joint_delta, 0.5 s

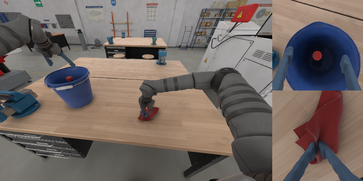R joints 97 38 -114 104 -113 83 -92, 504 -170 19, -1 0 -100, -72 -69 0, 2. L joints 112 29 -104 45 -113 88 -17, 798 357 336, 50 8 -86, -9 -99 -14, 124. Camera 105 -17 580, 77 -16 -61, -20 -98 0

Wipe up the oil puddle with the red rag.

R509558485489506492433498
